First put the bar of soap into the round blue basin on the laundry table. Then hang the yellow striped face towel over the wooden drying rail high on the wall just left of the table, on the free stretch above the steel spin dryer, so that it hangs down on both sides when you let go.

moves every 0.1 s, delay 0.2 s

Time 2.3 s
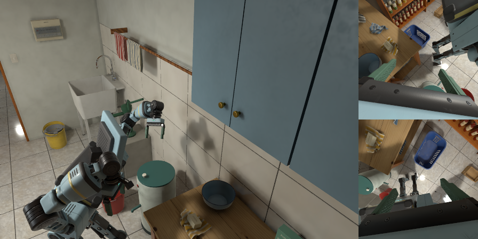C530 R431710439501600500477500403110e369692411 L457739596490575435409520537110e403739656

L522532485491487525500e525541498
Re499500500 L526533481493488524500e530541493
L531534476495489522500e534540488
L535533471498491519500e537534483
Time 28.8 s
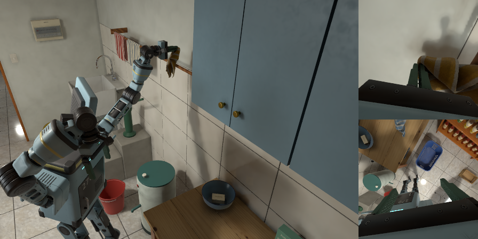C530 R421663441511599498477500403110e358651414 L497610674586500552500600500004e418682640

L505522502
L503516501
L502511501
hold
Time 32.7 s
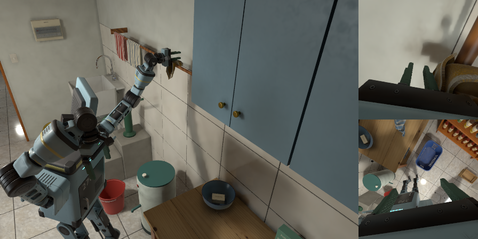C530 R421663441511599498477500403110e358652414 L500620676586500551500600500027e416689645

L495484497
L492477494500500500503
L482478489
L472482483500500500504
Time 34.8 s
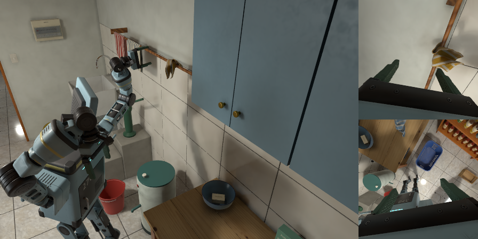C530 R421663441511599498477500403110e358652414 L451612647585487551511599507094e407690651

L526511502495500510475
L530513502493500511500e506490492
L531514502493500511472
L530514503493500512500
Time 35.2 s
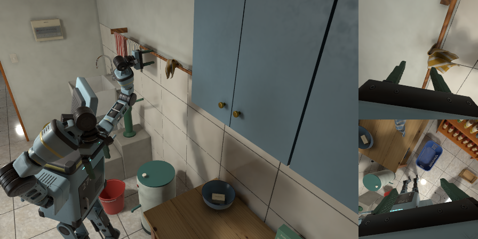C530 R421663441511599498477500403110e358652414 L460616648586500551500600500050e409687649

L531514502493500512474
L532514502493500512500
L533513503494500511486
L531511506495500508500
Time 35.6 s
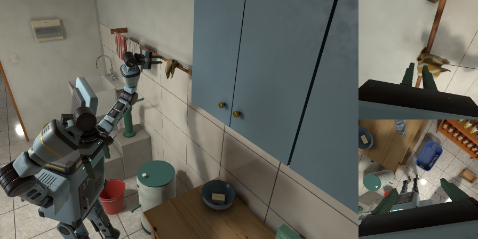C530 R421663441511599498477500403110e358652414 L472621649584518550484598491014e413684645

L528508509497500505500
L523504511
L518502511500500501500
L516502510
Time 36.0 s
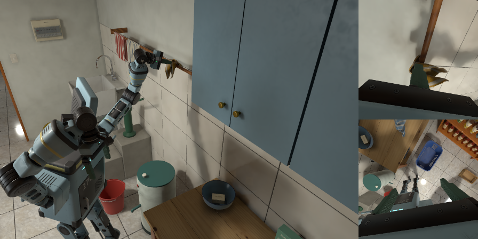C530 R421663441511599498477500403110e358652414 L486626651581533548471594483000e417680639

L516502509
L516501509
L516501510
L515502509
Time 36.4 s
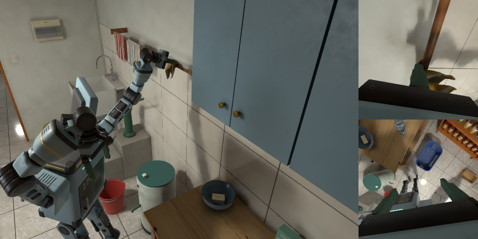C530 R421663441511599498477500403110e358652414 L494627656581534548470594483000e419680637

L514502509
L514502508
L513503507
L509502505
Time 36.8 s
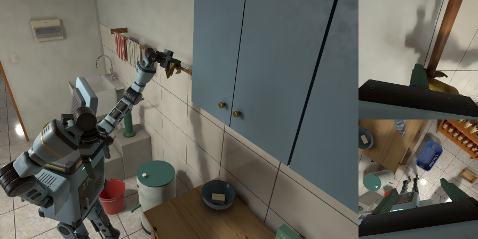C530 R421663441511599498477500403110e358652414 L501628660581534548470594483000e421678634

L505501504
L502500502
hold
hold
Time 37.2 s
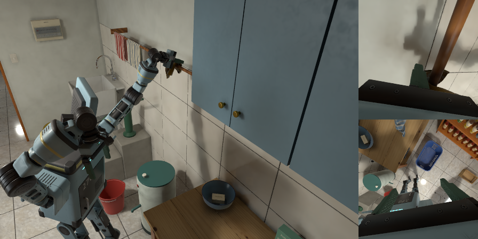C530 R421663441511599498477500403110e358652414 L504629662581534548470594483000e422678633

hold
hold
hold
L500496499500500499500
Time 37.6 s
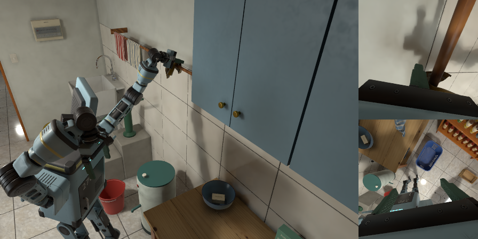C530 R421663441511599498477500403110e358652414 L505629662581534548470594483000e422677633

L499492498
L497485496500500498500
L495478495501500497510
L490475491502500496507
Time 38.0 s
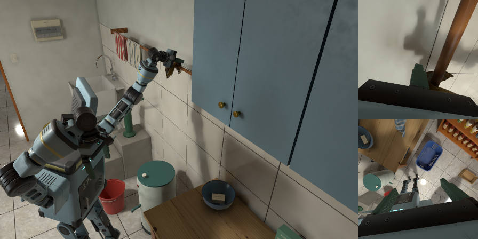C530 R421663441511599498477500403110e358652414 L504627662581533548471594483000e422675631

L482476488502500495515
L472481484503500494500
L464488482504500494521
L460492481504500493500
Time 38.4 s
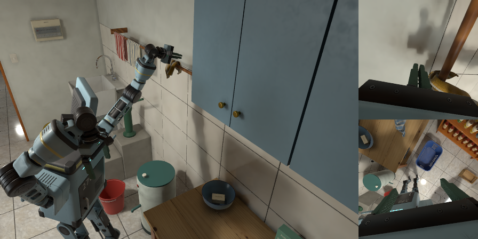C530 R421663441511599498477500403110e358652414 L500617658583527549477596485009e420672629

L459494481505500492520
L459497483505499491500
L459499485505499491527
L461501487506500491500
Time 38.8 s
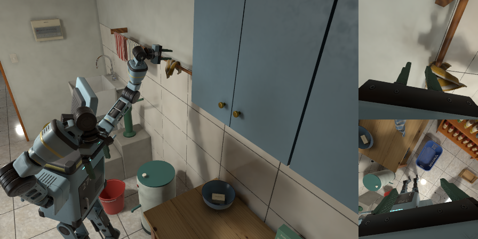C530 R421663441511599498477500403110e358652414 L481613649585512551490599493050e415680641

L463502489506500491525
L465503490505500491500
L468502490505500492510
L477501492504500494500
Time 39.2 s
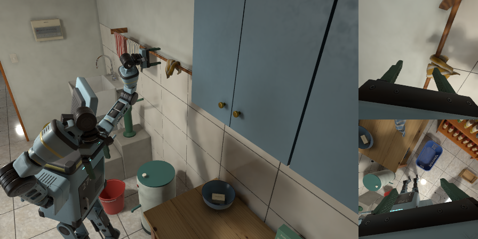C530 R421663441511599498477500403110e358652414 L466613644586498551502600501085e411685646

L486501496502500496500
L494501499
hold
hold
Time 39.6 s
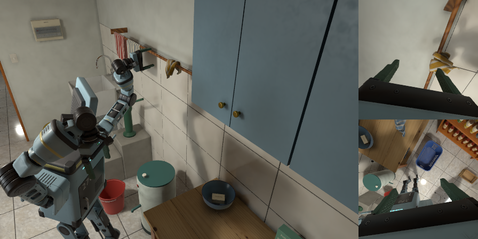C530 R421663441511599498477500403110e358652414 L455614640585486551512599507095e408689650

hold
hold
hold
hold
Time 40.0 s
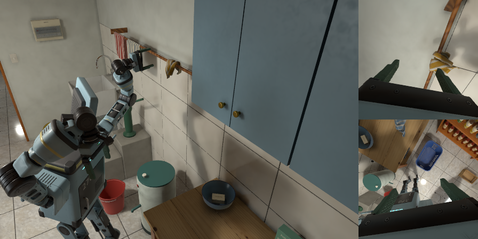C530 R421663441511599498477500403110e358652414 L455614640585486551512599507095e408689650

hold
hold
hold
hold
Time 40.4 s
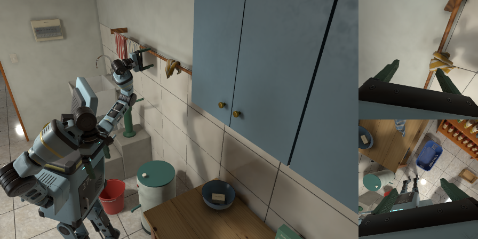C530 R421663441511599498477500403110e358652414 L455614640585486551512599507095e408689650

done
